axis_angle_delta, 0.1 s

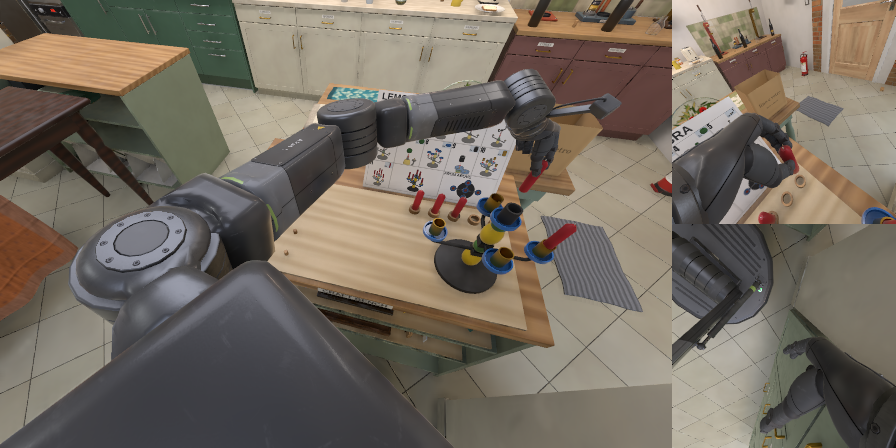R 39 -296 735, -86 -17 -48, 50 -9 -86, 96, tips 15 -12 123, 24 105 124, 6 106 125, -10 40 66, -21 39 60. L 685 24 1073, 6 -41 -91, -100 -2 -5, 14, tips 15 -33 123, 24 -63 125, 6 -62 125, -10 -42 56, -22 -41 51. Base. Head 44 53. Camera 46 51 1453, 43 42 -80, 69 -72 0

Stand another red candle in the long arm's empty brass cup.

right position: 0.0 0.0 0.0; rotation: -0.77 -0.63 0.08 0.1; thumb: 0.0 0.0 0.0; index: -0.1 0.0 0.0; middle: 0.0 0.0 0.0; ring: 0.0 0.0 0.0; little: -0.1 0.0 0.1
left position: -2.9 0.7 4.4; rotation: -0.30 0.55 -0.78 0.2; gripper: 0.0; thumb: 0.1 -1.0 -0.3; index: -0.1 0.5 -0.2; middle: 0.0 0.5 -0.2; ring: 0.0 -0.2 -0.1; little: 0.1 0.0 0.0
base: 0.0 0.0 0.0
